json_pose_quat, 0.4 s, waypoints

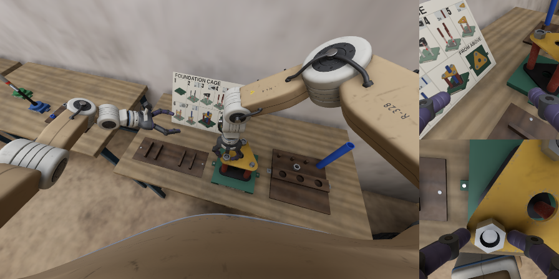R 376 -103 173, 0 0 -100, -32 -95 0, 38, tips 0 -28 146, 0 27 146. L 522 109 252, 25 -83 -50, -96 -28 0, 83, tips 0 50 146, 0 -50 146. Base. Head -5 57. Camera 86 -5 773, 54 -5 -84, -9 -100 0
{"right": {"position": [0.376, -0.103, 0.173], "rotation": [0.001, 0.986, -0.164, 0.001], "gripper": 0.038, "thumb": [0.000, -0.028, 0.146], "index": [0.000, 0.027, 0.146]}, "left": {"position": [0.522, 0.109, 0.252], "rotation": [0.300, 0.694, -0.518, 0.400], "gripper": 0.083, "thumb": [0.000, 0.050, 0.146], "index": [0.000, -0.050, 0.146]}, "base": [0.000, 0.000, 0.000], "head": [-0.088, 0.996]}

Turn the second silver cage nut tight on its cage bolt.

{"right": {"position": [0.377, -0.104, 0.173], "rotation": [0.002, 0.976, 0.218, 0.000], "gripper": 0.030, "thumb": [0.000, -0.026, 0.146], "index": [0.000, 0.023, 0.146]}, "head": [-0.089, 0.994]}
